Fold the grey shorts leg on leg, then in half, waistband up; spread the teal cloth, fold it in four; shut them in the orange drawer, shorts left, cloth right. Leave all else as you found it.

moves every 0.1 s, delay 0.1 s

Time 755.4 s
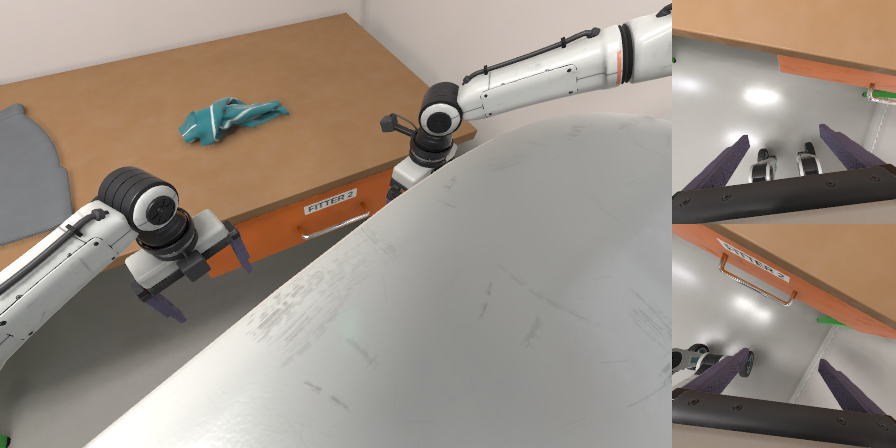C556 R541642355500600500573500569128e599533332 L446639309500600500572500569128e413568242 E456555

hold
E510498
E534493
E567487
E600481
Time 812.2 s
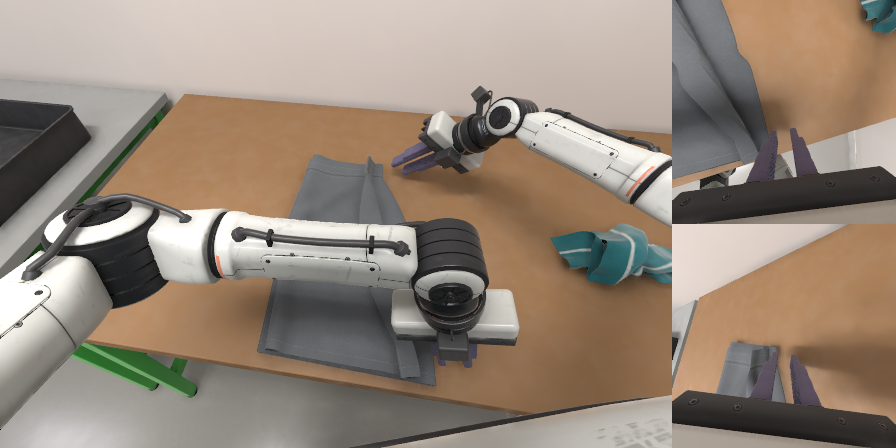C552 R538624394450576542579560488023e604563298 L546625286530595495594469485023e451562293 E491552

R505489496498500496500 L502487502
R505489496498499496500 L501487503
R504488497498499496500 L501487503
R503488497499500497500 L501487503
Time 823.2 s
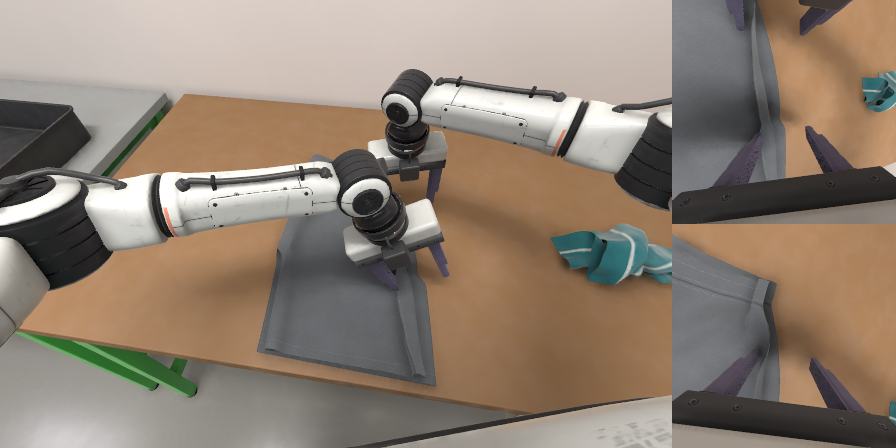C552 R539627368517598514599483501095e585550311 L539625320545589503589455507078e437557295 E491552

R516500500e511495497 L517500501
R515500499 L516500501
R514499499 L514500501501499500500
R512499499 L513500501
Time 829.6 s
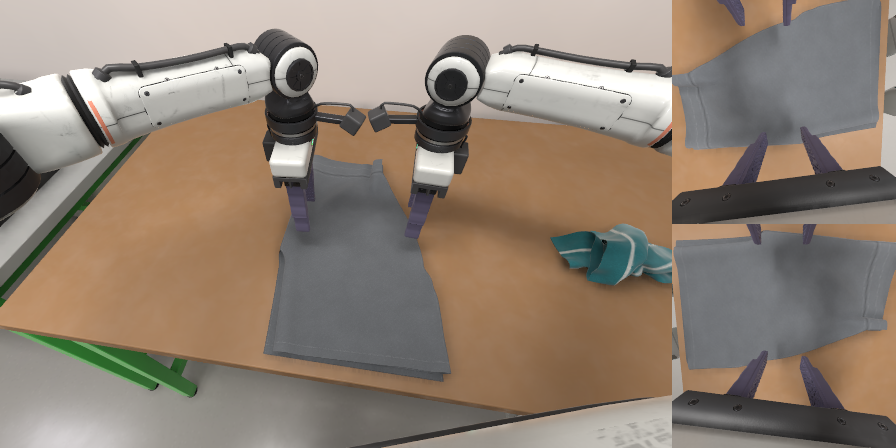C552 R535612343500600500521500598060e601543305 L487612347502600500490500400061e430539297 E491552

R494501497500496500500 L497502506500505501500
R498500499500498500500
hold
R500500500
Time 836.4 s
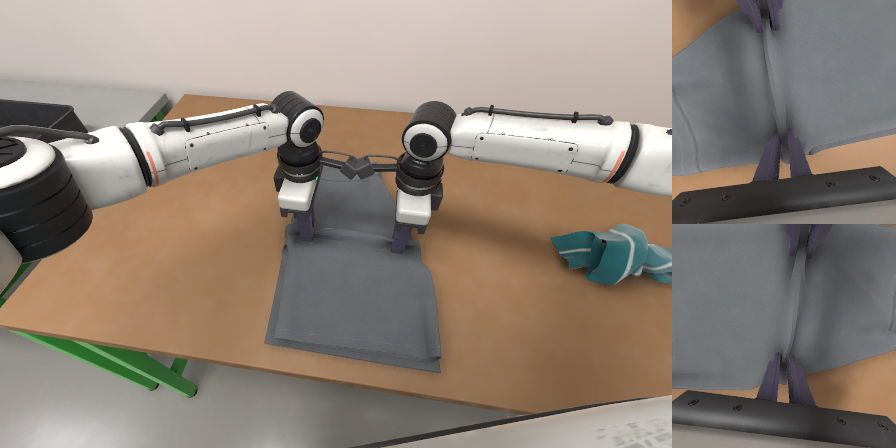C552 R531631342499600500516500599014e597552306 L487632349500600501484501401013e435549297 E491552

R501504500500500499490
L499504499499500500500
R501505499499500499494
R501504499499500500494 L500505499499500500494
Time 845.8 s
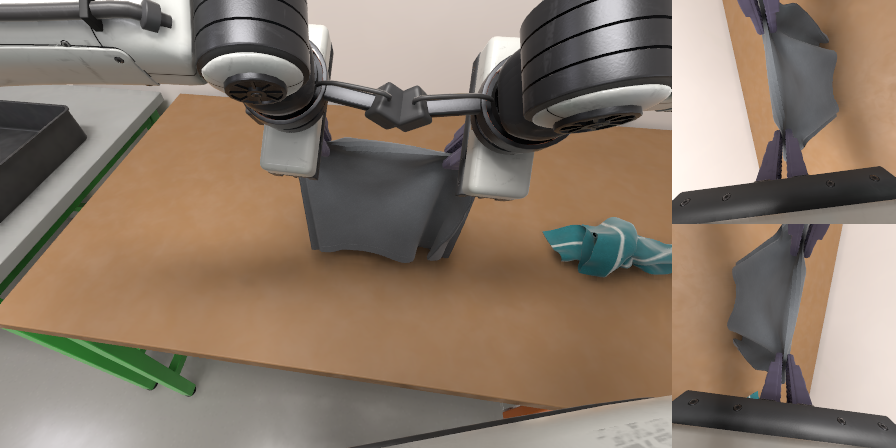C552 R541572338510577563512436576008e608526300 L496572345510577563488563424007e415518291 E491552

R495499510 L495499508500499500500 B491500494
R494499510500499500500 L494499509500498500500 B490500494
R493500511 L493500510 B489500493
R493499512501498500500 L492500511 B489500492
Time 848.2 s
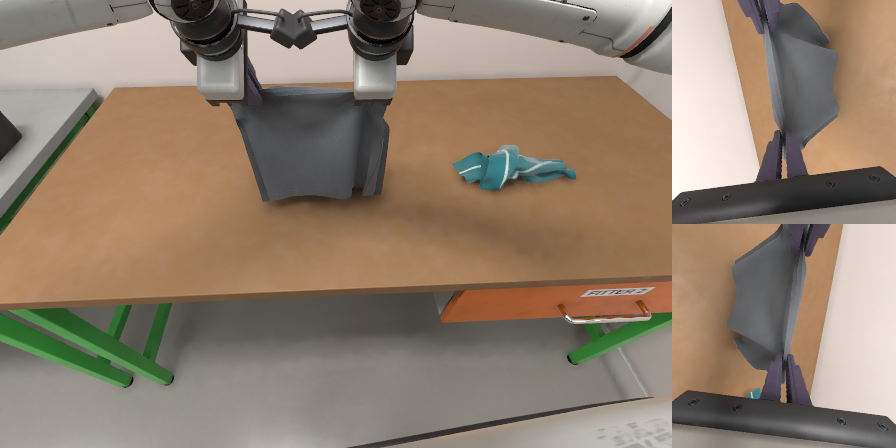C552 R511571379500577563499437577008e583526314 L466572378498577563501563423007e408521289 E491552

R486500515501498500500 L486500513500498500500 B484500489
R487499514501498500500 L487500511500498500500 B485500489
R486499514501498500500 L485499510501498500500 B486500490
R486500514501498500500 L485499510501497500500 B486500490
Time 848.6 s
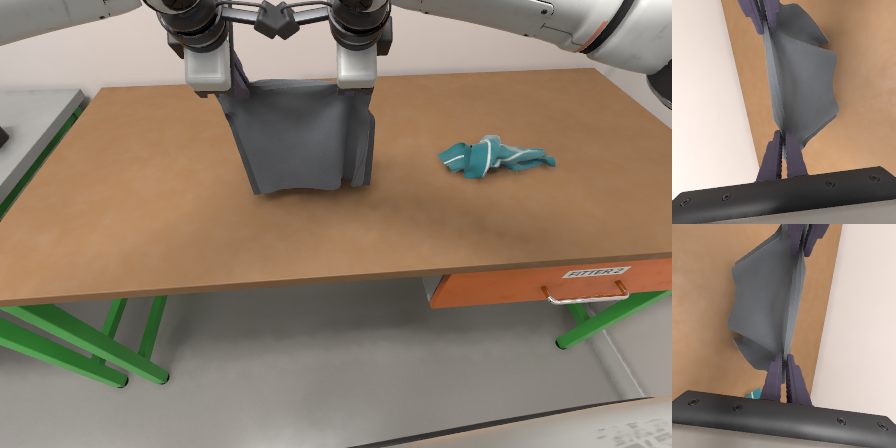C552 R505571386498577564496436577008e576527315 L460572383497577563504563423007e407523289 E491552

R486500513500498500500 L486500510 B486500491
R487498511501498500500 L487499508500498500500 B487500491
R487498511501498500500 L487499508500498500500 B488500492
R488499511501498500500 L488499508500498501500 B489500492
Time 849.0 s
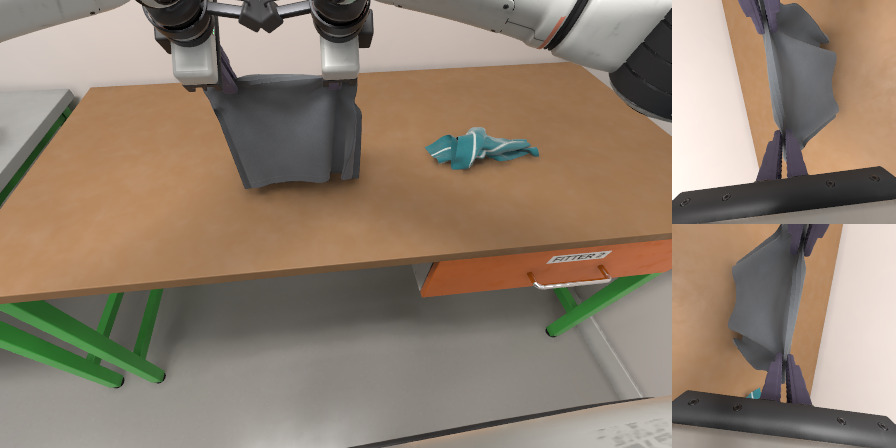C552 R499571391496577564494436577008e570528316 L454572387495578563507563423007e407524289 E491552

R489500510500498500500 L489499507 B490500493
R490499508 L489499506501498500500 B491500493
R490499507501499500500 L489500506 B491500494
R490499507501498500500 L490500505 B492500495
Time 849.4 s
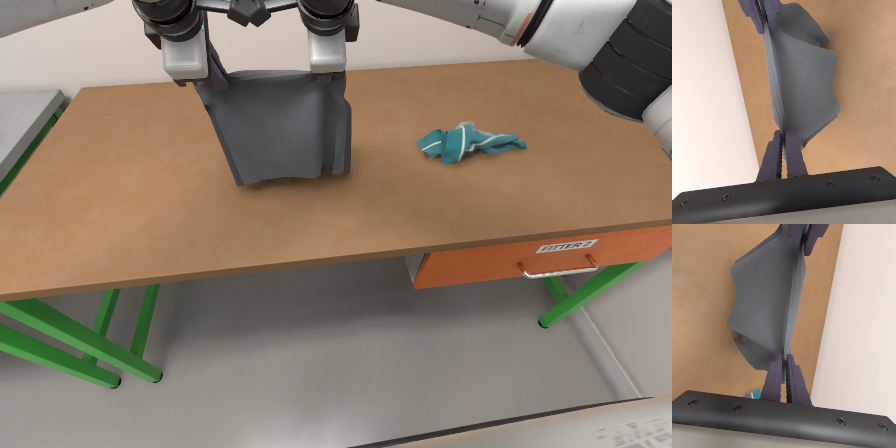C552 R494571395494577563492437577008e564528316 L449572390493577563508563423007e407524289 E491552

R492500506 L491499503500499500500 B493500495
R493500505 L492499503500498500500 B494500496
R494500504501499500500 L493500503 B495500497
R494499503 L494500502 B496500497
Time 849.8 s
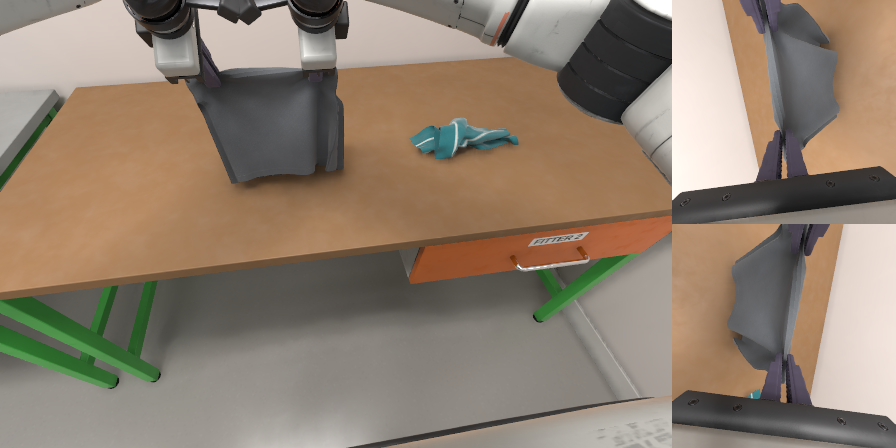C552 R490572398493577563491436576008e559528316 L445572392492577563510563423007e407525289 E491552

R496499503 L495499501
R497500502 L496499500500499501500 B499500499
R497500501500499500500 L497499500
L498500499
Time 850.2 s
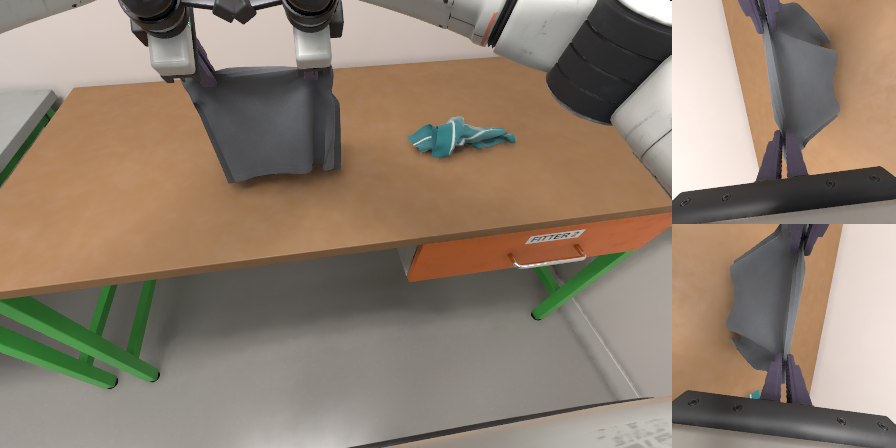C552 R488572399492577564490436576008e557528316 L444572392491578563510563423007e407525288 E491552

R499499499 L498499499
hold
hold
hold
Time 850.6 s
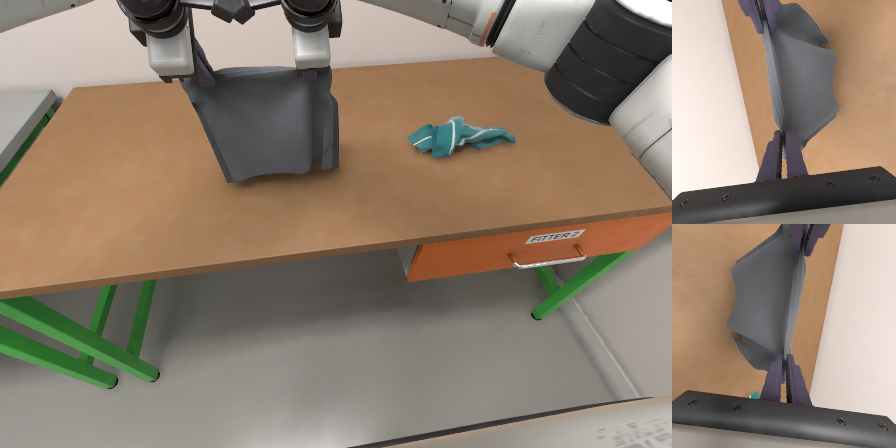C552 R488571398492577563489436576008e557528316 L443572392491577563510563423007e406525288 E491552

hold
E504498
L500500500 E520490
E539480
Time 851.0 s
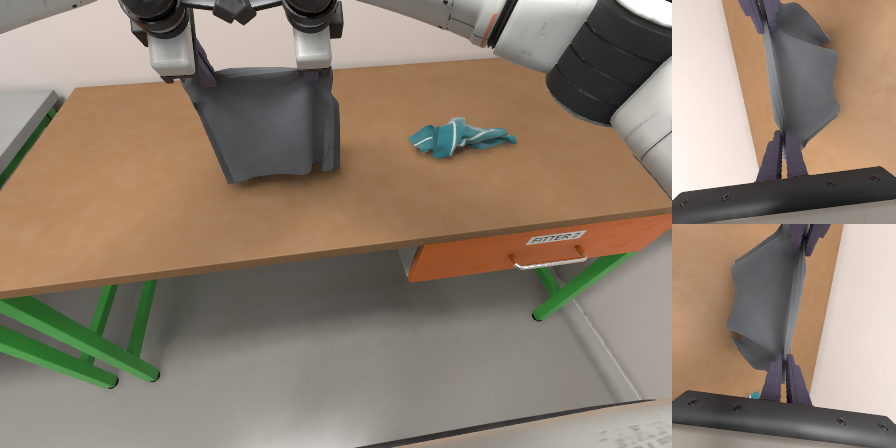C552 R488572398492577563490436576008e557528316 L444572392491577563510563423007e407525288 E492552

E549475
E538480
hold
hold
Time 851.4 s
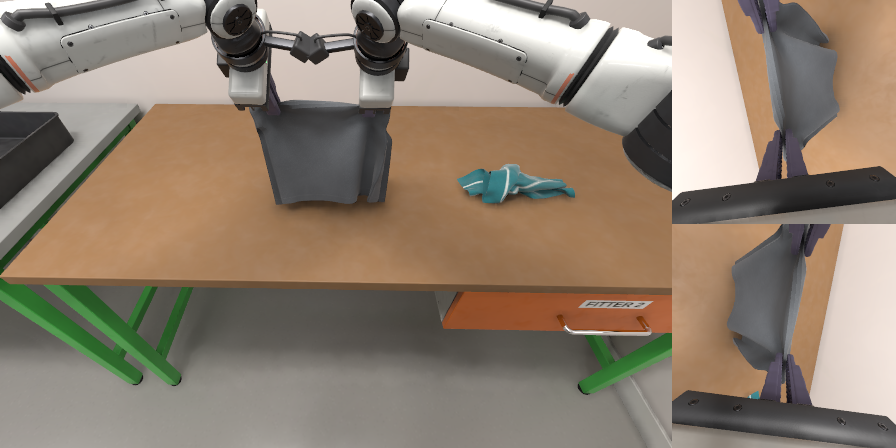C546 R518573397504577564503436577008e571530303 L473573399503577563496563423007e418526304 E502546

hold
hold
hold
hold
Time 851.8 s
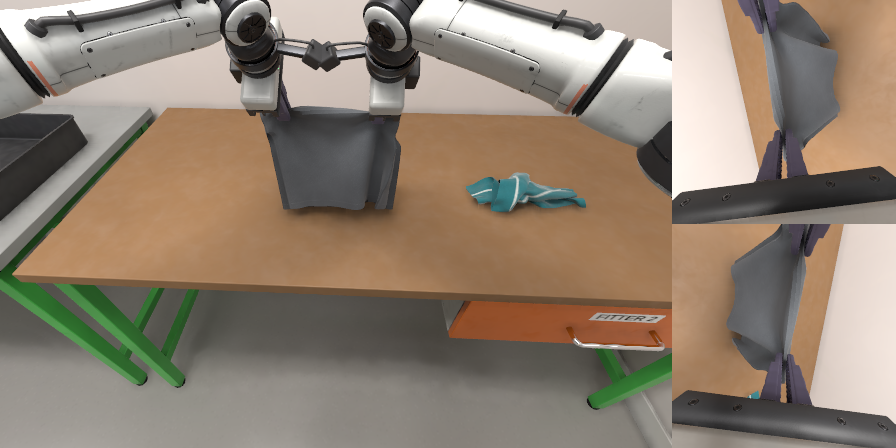C546 R521573397505577564505436577008e572530302 L476573399504577563495563423007e419526305 E503546

R512499504502500500500 L512499503501500500500
R524499507503500500500 L524499507503500500500
R530500508503500500500 L530499508504500500500
R528499508503500500500 L527498508504500500500
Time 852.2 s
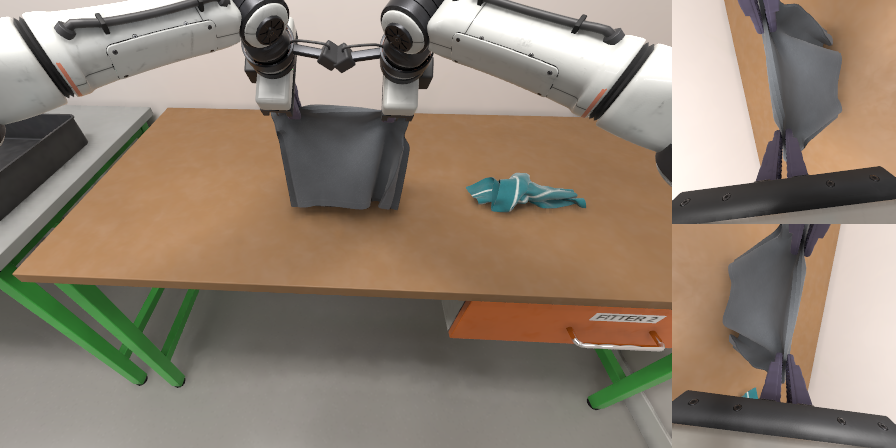C546 R527573399505575566505434575008e576531301 L482573401504576565495565424007e423527306 E503546

R525498508504500500500 L524498508504500500500
R524498507504500500500 L523498507504500500500
R523499506504500499500 L522499506504500500500
R521499506504500499500 L520499505504500499500
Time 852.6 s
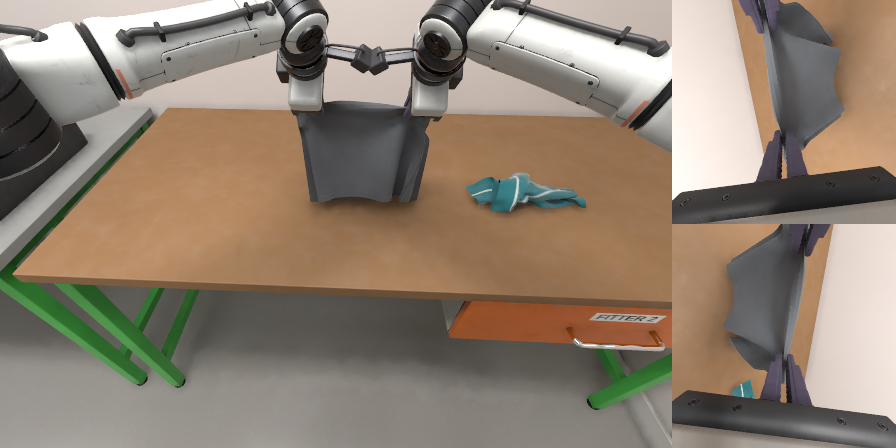C546 R538573402505572569505430572008e584532299 L493573405504573569495569428007e433528308 E503546

R519499505504500500500 L518499505504500499500
R517499504504500500500 L516498505504500500500
R516498504504500500500 L515498504505500500500
R513498503504500500500e512499495 L513498503505500500500e510498500
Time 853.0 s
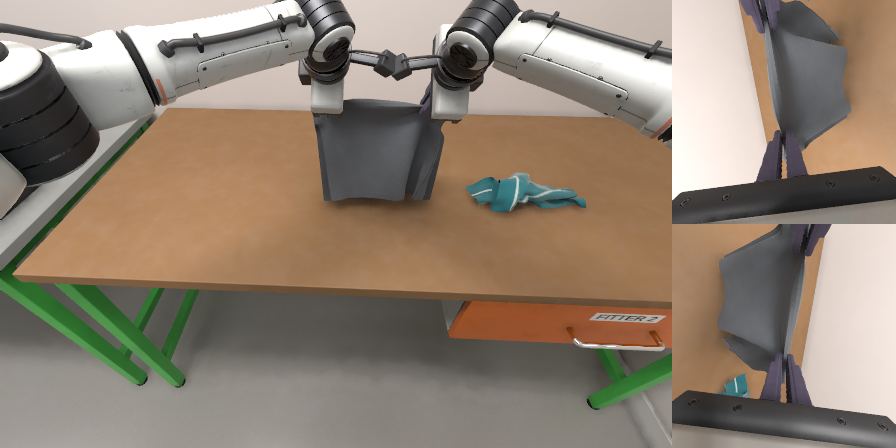C546 R546573404505568573504426568008e590534297 L501572407505569573495573432007e441529308 E503546

R510499502504500500500 L510499502505500500500
R508499501505500499500 L508498501505499499500
R505499499505500499500 L504500499505500499500
R502501497504500500500 L501501496504500500500
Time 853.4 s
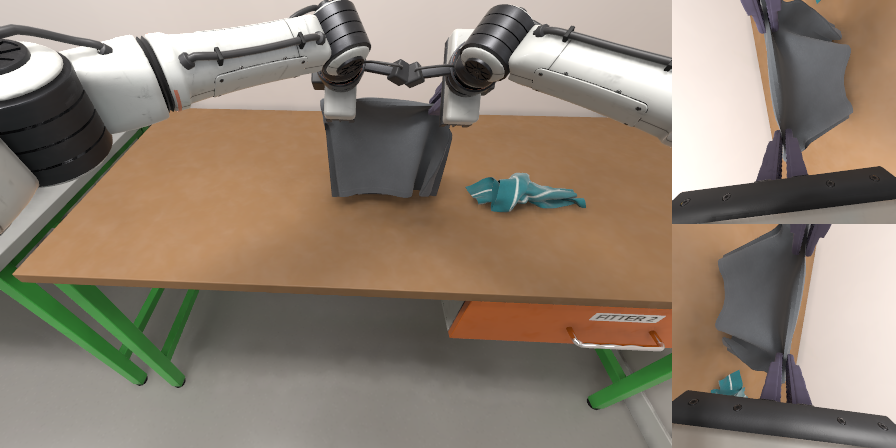C546 R550572405505563578504422563008e595535295 L505572408505563577496577437007e444529308 E503546

R497506491503500500500 L496506491503500500500
R493512485503500500500 L492512486503500500500
R489517481503500500500 L488517482503500500500
R488519480503500500500 L487518479503500500500
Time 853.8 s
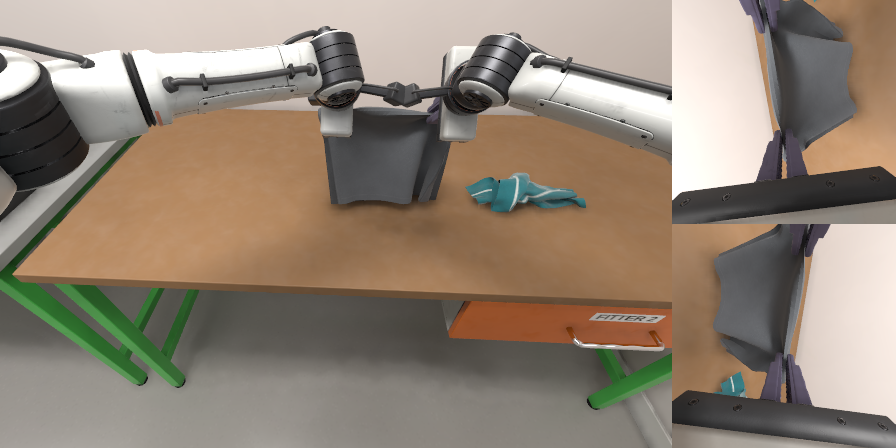C546 R548576400505559581504419559008e599537293 L503576403505559580496581441007e438530308 E503546

R488519480503500499500 L487518480503500500500
R488517481502500499500 L488518481502499500500
R488517482502500500500 L488517482502499500500e485506498
R489518482502500500500 L488517482503500500500e483506497
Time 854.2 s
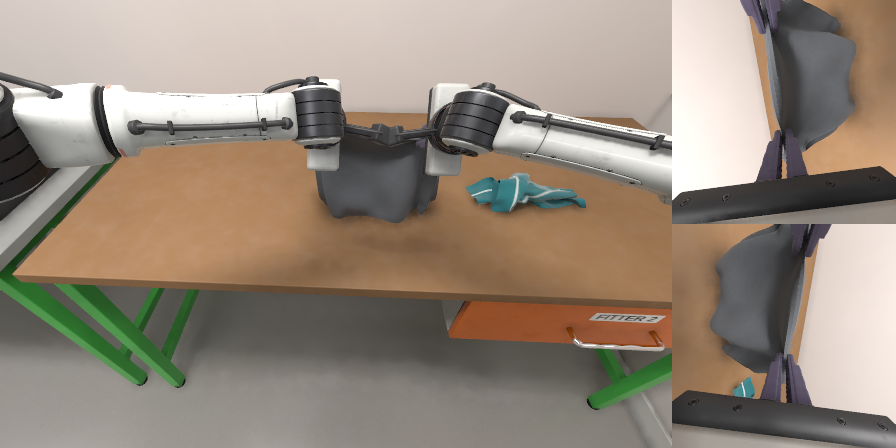C546 R543584392505556583503417556008e601542292 L498584394505556583497583444007e428534308 E503546

R489518482503500500500 L488518483503500500500e484508497
R488517482503500500500 L487518483502500500500e486508497
R487518482503500500500 L487518482502500500500
R488518484502500499500 L488517483502500500500
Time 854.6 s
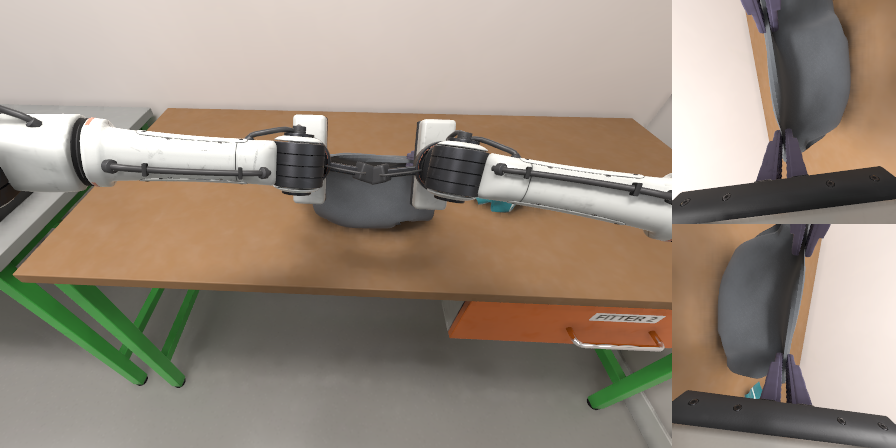C546 R538592384505552585503415552008e601547291 L493591387505552585497585448007e421536306 E503546

R493510490e497504501 L493510490
R498503496501500500500e498499501
L500500500
hold
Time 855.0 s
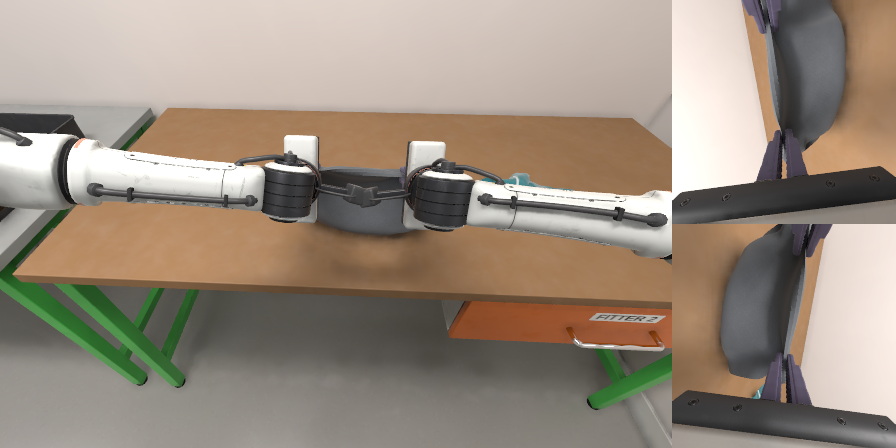C546 R535596380505551586503414551008e600550292 L490595383506551586497586449007e417539305 E503546

hold
R495507493501501500500 L494507492502500500500
R490514485502501500500 L489514484503500500500
R487518481503500499500 L486518481503500500500
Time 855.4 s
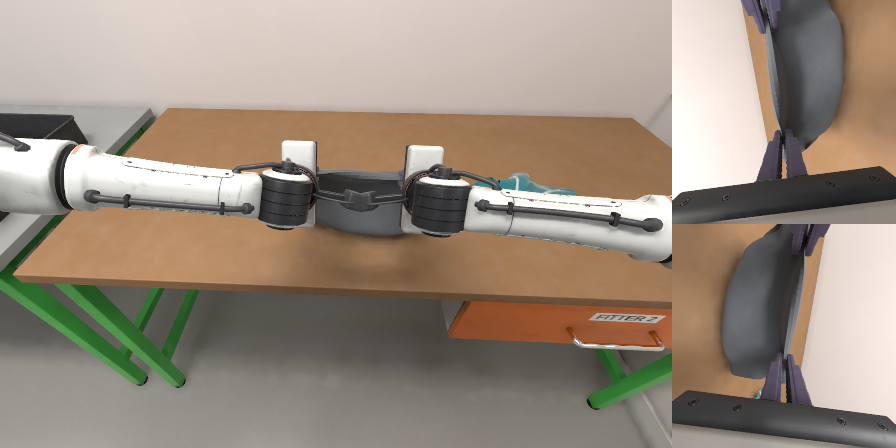C546 R534598378505550586503413550008e599551292 L489598381506550586497586450007e416540305 E503546

R488517482503500499500 L487517482503499500500
R488517482503500500500 L488517483503499500500
R488517483503500500500 L488517483503500500500
R488517483503500500500 L488517483502500500500
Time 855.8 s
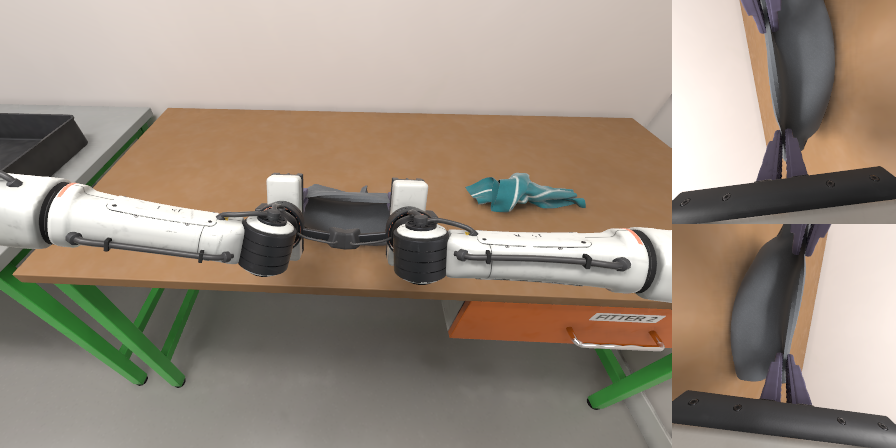C546 R528605370505546588503411546008e597557292 L483605373505546589498589454007e411546302 E503546

R489517483502500500500 L489516483502500500500e494508496
R489516483502500500500 L489516484503500501500e494508496
R489515484503500500500 L489515484503500500500
R489514484503500499500e489510501 L489514484502499500500
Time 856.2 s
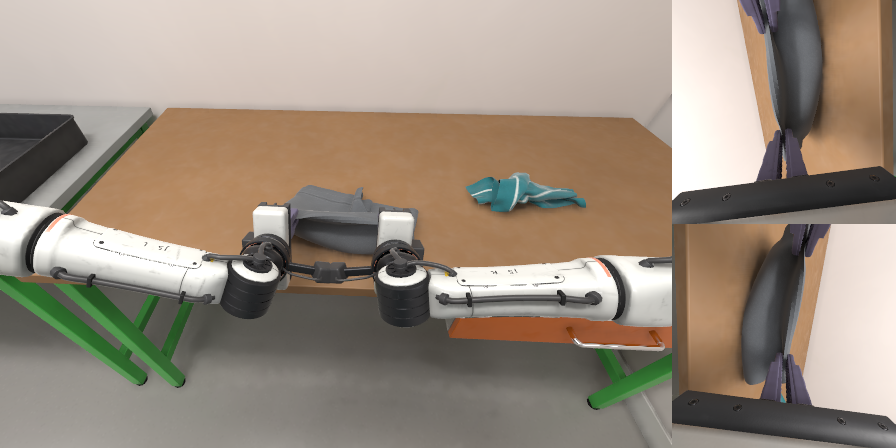C546 R524612363505543590503410543008e593564291 L479612366506543590497590457007e407550300 E503546

R490514485502500499500 L489513485502499500500
R490513486502500500500 L490513485503500500500
R490512485502500500500 L489512485
R490511485 L490511485502500500500
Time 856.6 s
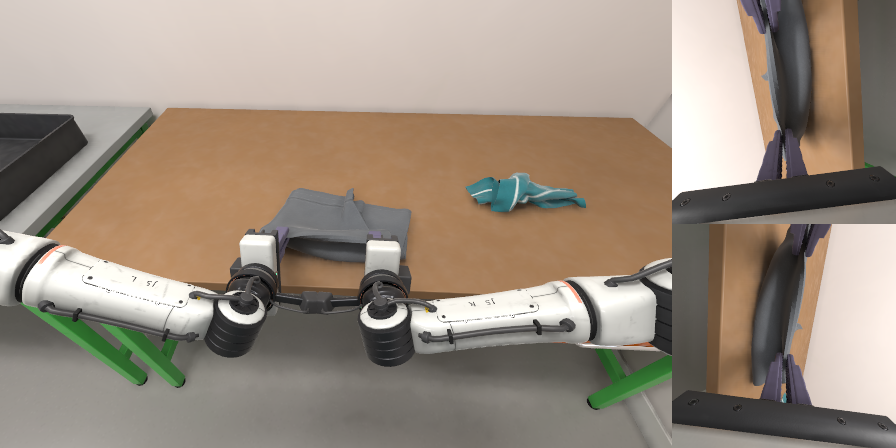C546 R519618356505540592503408540008e588569291 L474618359506540592498592460007e404555297 E503546

R491510486502500500500 L490510486
R491510487 L490510487502499500500
R491510486501500500500 L491509487
R492509487501500499500 L491509486501500500500e497505496
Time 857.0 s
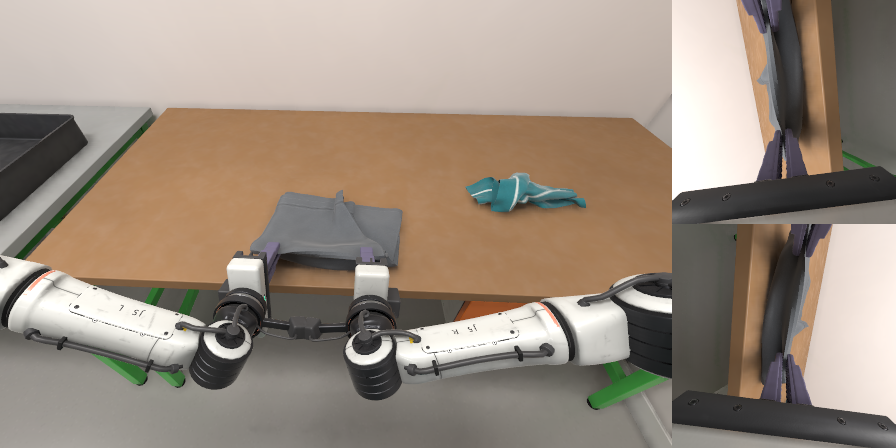C546 R515622350505538592503407538008e584574290 L470622353505537593498593463007e401559295 E503546

R491508487501500500500 L491508487501500500500
R491508488501500500500 L490508488
R491508488501500500500 L491508488501500500500
R492507488502500500500 L492507487502500500500e493510491
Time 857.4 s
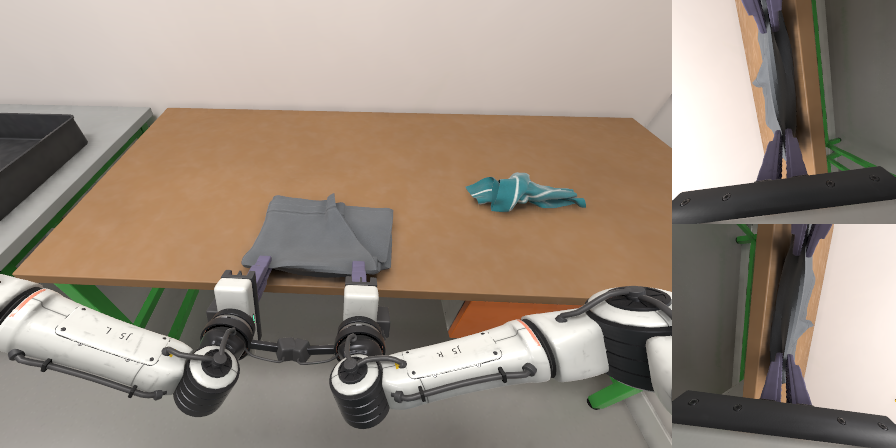C546 R511626345505536593502407536008e580579289 L466626347506536593498593464007e399561292 E503546

R492507488 L492507488e491514487
R492506488501500500500 L491506488
R492506489e489505499 L492506489501500501500
R495504493 L495503493
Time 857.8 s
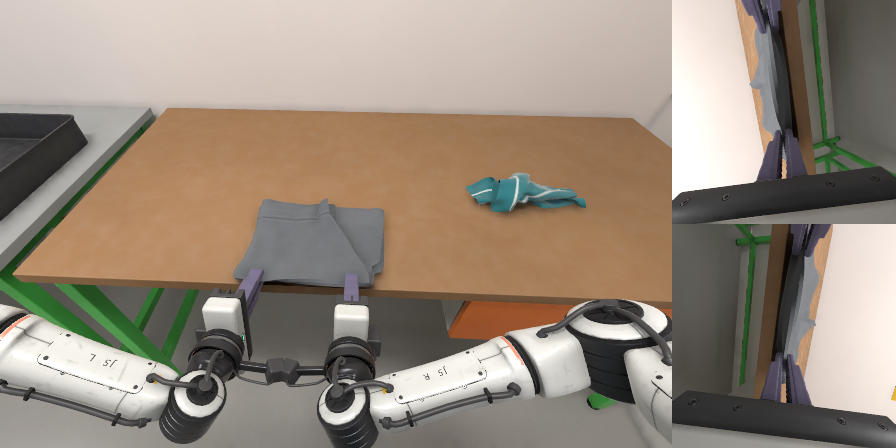C546 R507629339505535594502406535008e576583287 L462629342506535594498594465007e395566288 E503546

R499501498
L500500500
hold
hold
R500501497502500499500 L500501497502500499500
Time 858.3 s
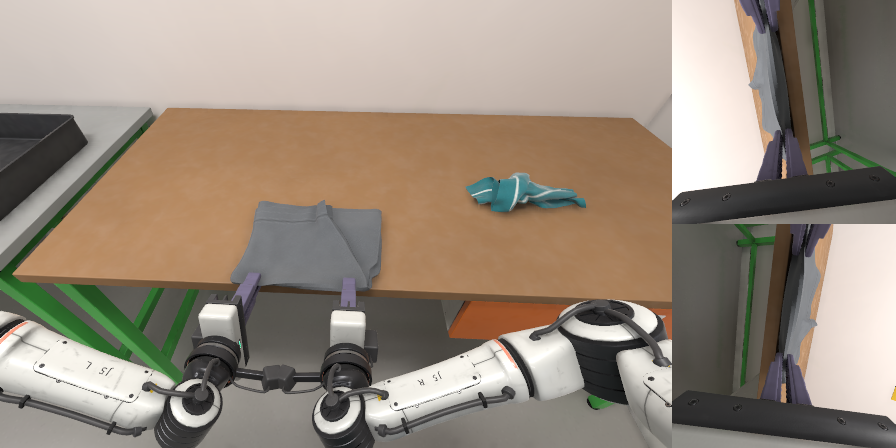C546 R507629338505535594502406535008e574583288 L462629341505534594497594466007e395566287 E503546

R500502495504500499500 L500502495503500499500
R499502493504500500500 L499503493503499500500
R500502493503500500500 L499503493503500500500e499511493
R500503493503500499500 L499503494503500499500e497512490
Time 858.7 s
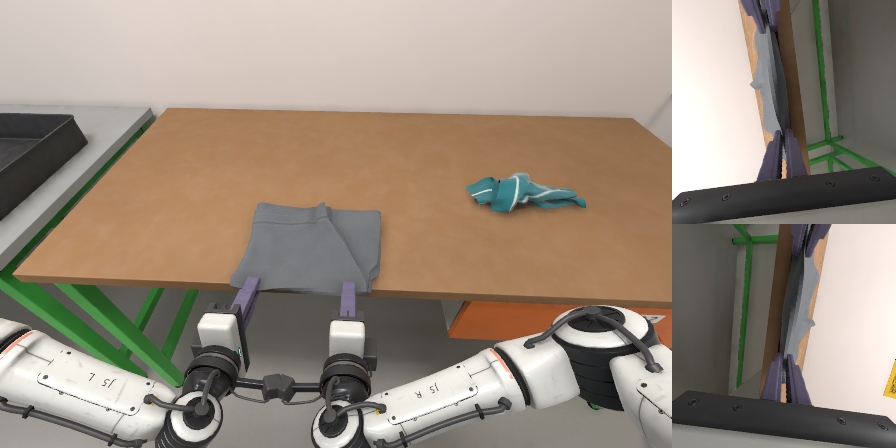C546 R507630336505530595502405530008e573585287 L462630339505531595498595469007e395569286 E503546

R499502494503500499500 L499502494503500499500e498511491
L500501496
R500500499501500500500
L500500500
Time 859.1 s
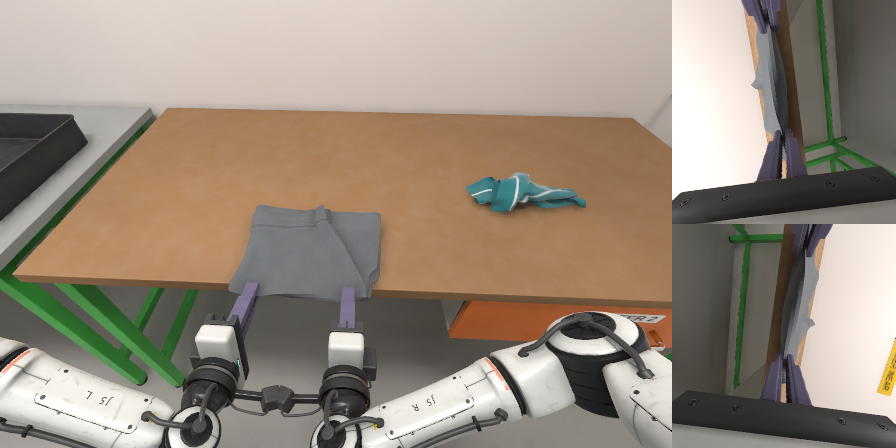C546 R506631334506527596501404527007e571586286 L461631337506527596499596473007e394573283 E503546

hold
R500500500500500500510 L500500500500500500507
R500501499500500500506
R500501499500500500520 L499500499500500500520
R500500498
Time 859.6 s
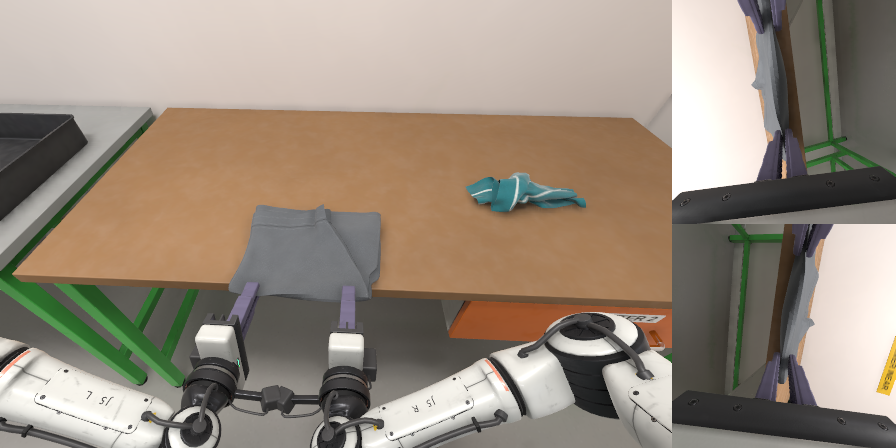C546 R507631334506527596501404527018e571586285 L461631337506527596499596473017e394573283 E503546

R500500499500500501524 L500500499500500501515
R500500499 L500500499
R500500499
L500500499
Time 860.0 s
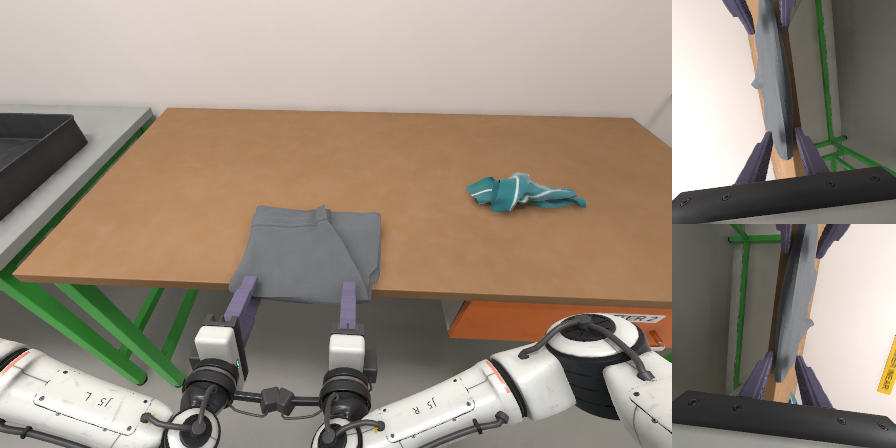C546 R506631333505527596502404527042e572587285 L461631336506528596498596473041e394573283 E503546

hold
hold
hold
R500500492496500500500 L500500492496500500500
R499500484492500500503 L500500485493500500503
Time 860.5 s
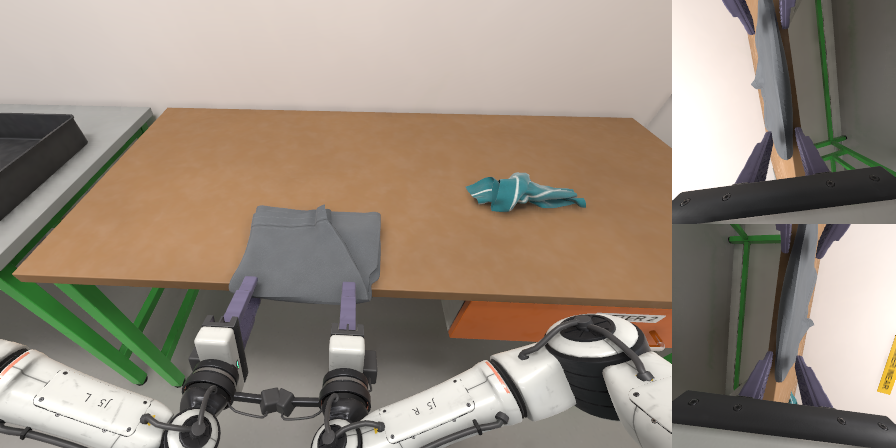C546 R506631333505528596502404528042e572587285 L461631336506528596498596472041e394573283 E503546

R499500482490501500500 L499499483491500500500
R499500484490501500505 L499499485491500500505
R500498489491500501500 L499499488491499500500
R501497493491501502500 L500498492491499500500
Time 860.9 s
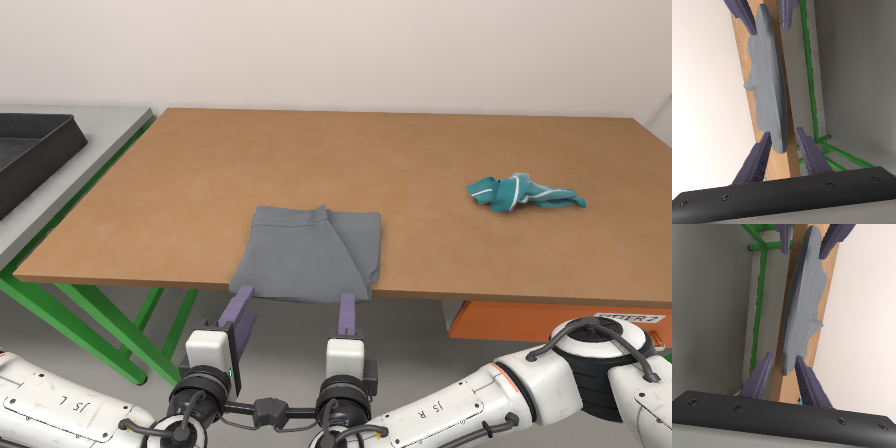C546 R506631326506542591502409541046e573587285 L461631329506541591498591459046e391571281 E503546

R501495496491503503500e503495503 L499496496491498498500
R501493498492504505500 L498493499491496496500
R503491500492504506500 L497491500490495496500
R505489500491504506500 L498488500490496496503
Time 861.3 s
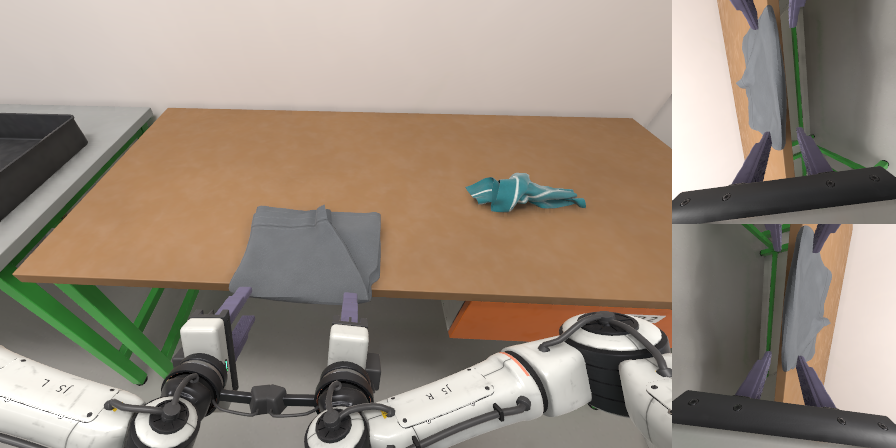C546 R507629324506553584509416553047e575586285 L460629327504553585504585447046e389567281 E503546

R506486500490505506503 L498486500490496495500e494482502
R507483500490505506500 L498484501490495495500
R509482500490505506500 L498482502489494495500
R510481500490506506504 L498482501488494495504
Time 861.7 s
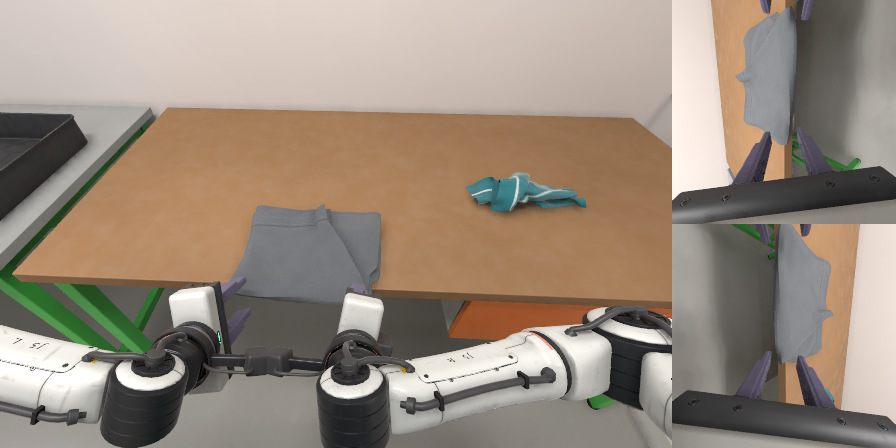C546 R510622324506566575521426564047e579584286 L459622327502565576513575435049e386559282 E503546

R510482501489506507500 L498482501488495494500
R511483501489506507500 L498483501488494494500
R512485501489507507500 L499485501488493494500
R512486501490508507500e508494501 L499487502489492494500
